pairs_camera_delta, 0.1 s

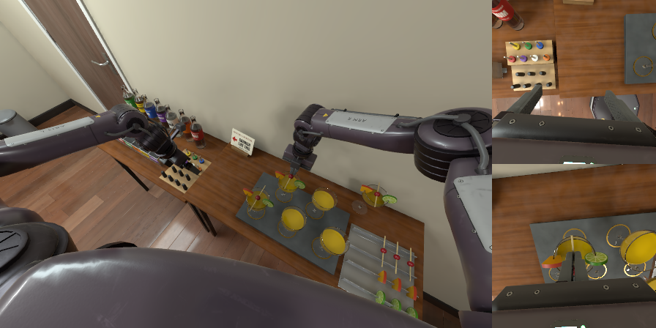R 198 30 741, 0 58 82, 86 42 -30, 3. L -235 -1 708, 19 37 91, 78 51 -36, 110. Base. Camera 820, 0 -58 -81

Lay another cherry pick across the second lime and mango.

R: position x=+0 y=+2 z=+4 grip=+2 | L: position x=+0 y=+0 z=+0 | base forward=+0 left=+0 turn_left=+0.0
